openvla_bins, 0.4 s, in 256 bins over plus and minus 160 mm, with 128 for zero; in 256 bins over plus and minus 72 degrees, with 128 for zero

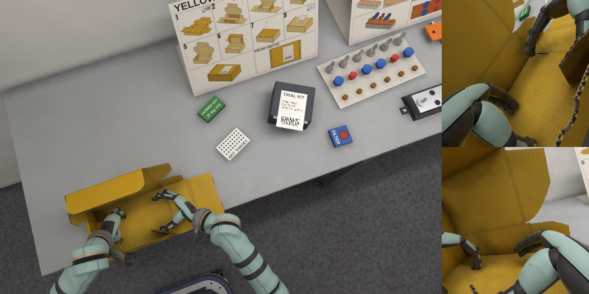R -171 183 1036, -86 35 37, -26 -93 26, 72, tips 12 -4 104, 17 80 105, 3 81 105. L -278 228 1043, 4 36 93, 1 93 -36, 50, tips 13 -8 105, 17 -73 105, 4 -69 105. Base. Camera 1932, 0 -28 -96

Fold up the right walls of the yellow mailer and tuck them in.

173 96 136 127 126 127 227 129 129 129 128 128 128 128 128 128 128 128 128 128 128 128 174 128 128 128 128 129 128 128 127 128 128 128 128
